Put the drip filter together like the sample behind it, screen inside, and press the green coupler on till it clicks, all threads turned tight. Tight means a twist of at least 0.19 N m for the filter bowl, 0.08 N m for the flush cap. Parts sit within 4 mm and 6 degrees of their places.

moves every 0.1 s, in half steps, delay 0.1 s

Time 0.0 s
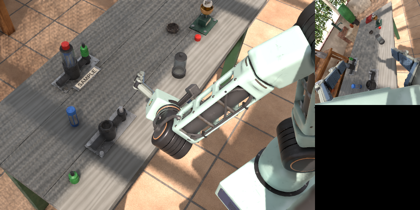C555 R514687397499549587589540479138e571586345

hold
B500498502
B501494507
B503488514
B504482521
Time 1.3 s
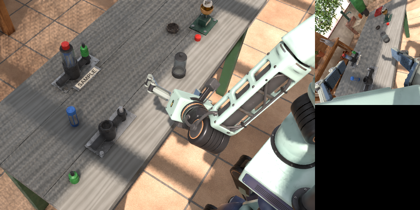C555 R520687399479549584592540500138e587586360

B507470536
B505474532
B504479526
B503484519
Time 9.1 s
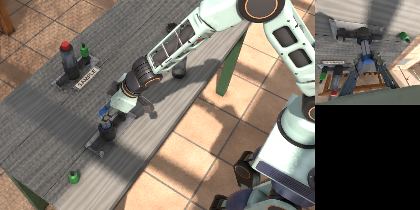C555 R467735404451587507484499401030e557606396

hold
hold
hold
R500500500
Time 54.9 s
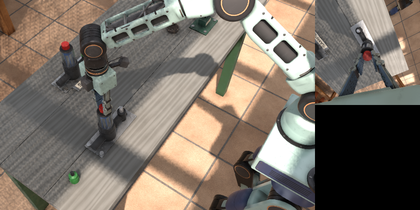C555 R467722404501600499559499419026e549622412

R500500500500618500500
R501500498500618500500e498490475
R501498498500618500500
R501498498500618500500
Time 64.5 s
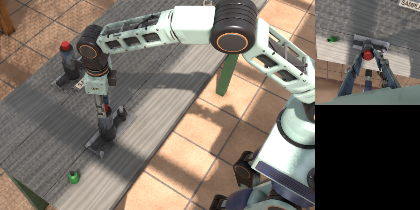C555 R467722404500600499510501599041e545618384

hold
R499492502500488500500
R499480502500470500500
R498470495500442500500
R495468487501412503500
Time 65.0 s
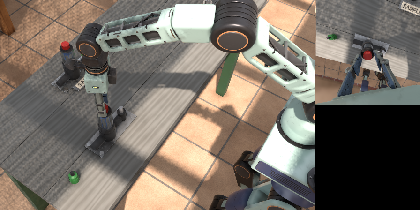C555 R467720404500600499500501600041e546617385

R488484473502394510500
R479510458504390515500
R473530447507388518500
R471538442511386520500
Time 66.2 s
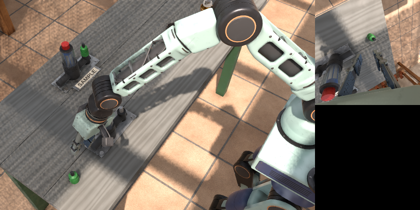C555 R451734373464593497443475422038e546617388

R476532450538412523500
R485522463530438517500
R491512481519464511500
R497504492
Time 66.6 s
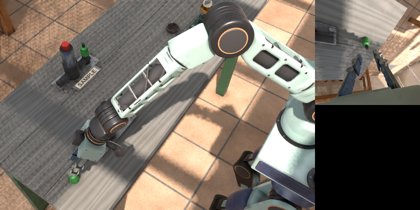C555 R446741362452588494506497400038e543621384

hold
R499500502500500500500
hold
hold
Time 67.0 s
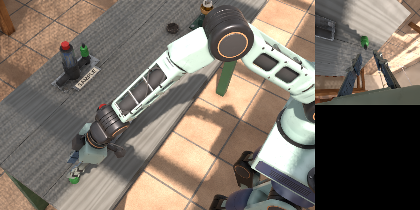C555 R446742361451587494512500401038e542622382

R497510501
R495522502498500499494
R489538504
R487544505500500500491
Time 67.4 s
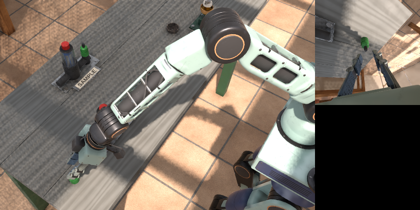C555 R445745361452587494512500401033e541623383

R489540500
R492526499
R497514501
hold
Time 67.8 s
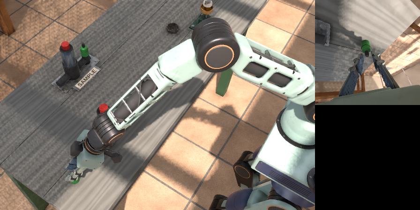C555 R443753362452587494512500401028e537630382

hold
R500498500500500500472
hold
hold
R500500500
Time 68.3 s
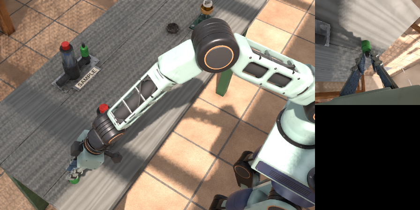C555 R443753362452587494512500401014e537630382

hold
hold
hold
hold
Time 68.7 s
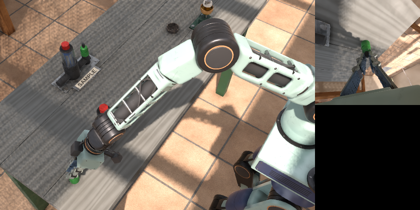C555 R443753362452587494512500401011e537630382

R500484500
R506466502
R529448515
R555438528498502499500
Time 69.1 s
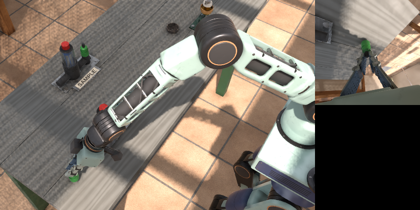C555 R444748362452587494512500401011e538627382

R577434540
R589442545500502500500
R597446548
R598446551501502498500
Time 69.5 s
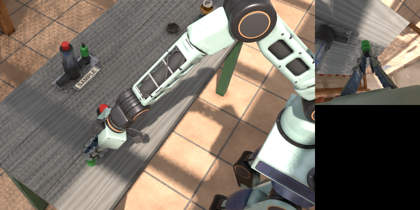C555 R461734371450587494511500401011e552611386

R592450559499502497500
R584454567499502497500
R573464584
R555478594501502498500
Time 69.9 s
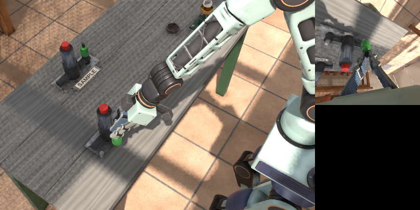C555 R481723385450587495509500400011e570597394

R526496607498504499500
R502512616e519526602
R479526609500502500500e498540595
R467532597
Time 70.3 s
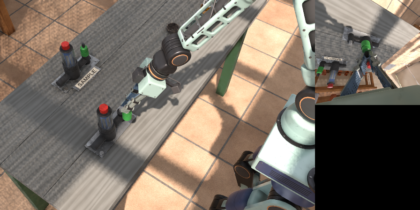C555 R485723408451587495507499400011e580597413

R469526567
R479516543502502501500
R490506518
R497502503
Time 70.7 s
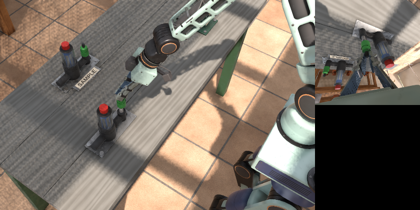C555 R479728421451587496506499400011e577606427

hold
hold
R500510500
R499520502
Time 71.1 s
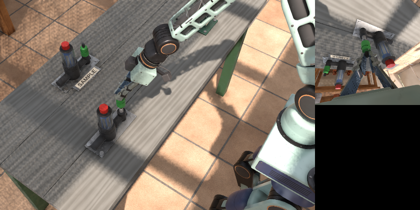C555 R479729421450587497506500400011e577606426

R499530502
R501536503
R500536500
R500532500
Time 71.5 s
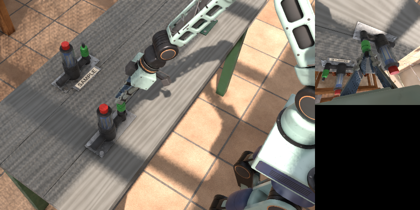C555 R479736422450587496506499400011e573609426

R500528500
R501524498
R503522499
R504532500
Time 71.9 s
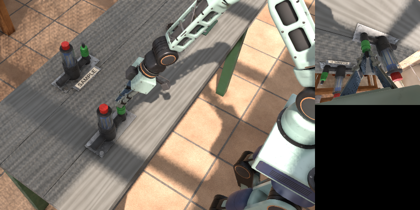C555 R479740422449586497506500400011e568610424

R506540501
R506546501
hold
hold
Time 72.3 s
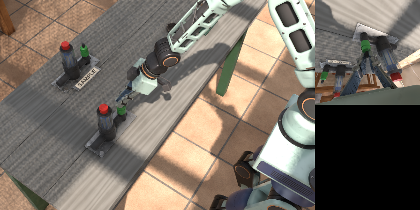C555 R479740422448585497506500400011e567610423

R504536502
R504528502
R503516499
R503504499
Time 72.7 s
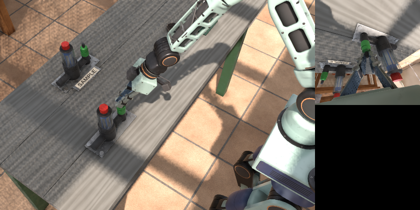C555 R479740422448586497506500400011e568611423

R501498498
R501494498
hold
hold
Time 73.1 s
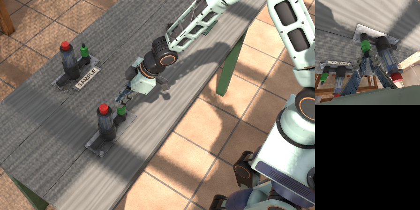C555 R479740422450587497506500400011e568610424

R500498500498500499517
hold
R504490500
R507474499500500500507
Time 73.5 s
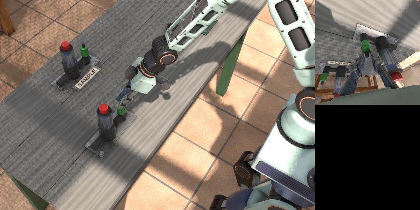C555 R479740422451587496506499400028e569611425

R517452501
R525434498500500500509
R536420492
R547416483500500500512
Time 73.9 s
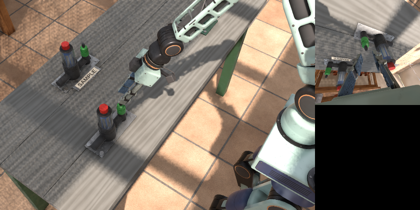C555 R483728421450587497505499400038e577605425

R552420481
R547428481498498499505
R534446486
R520468494
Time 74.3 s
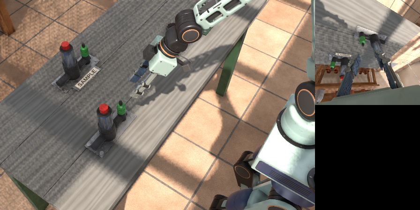C555 R494711417450587497506500400050e595596421

R508486497
hold
hold
hold
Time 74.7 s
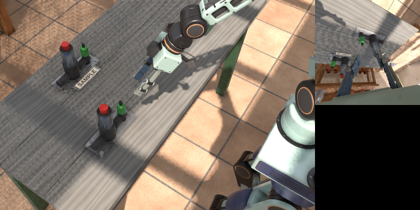C555 R496708417451587496506499400050e600594420

hold
hold
hold
hold
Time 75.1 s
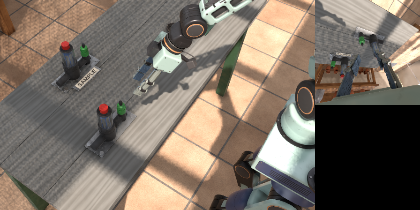C555 R496708417451587496506499400050e600594421

hold
hold
hold
hold
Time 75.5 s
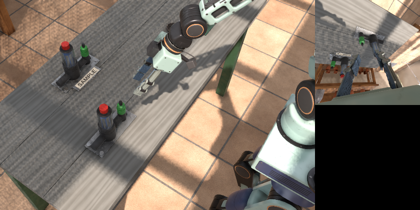C555 R496708417451587496506499400050e600594421

done
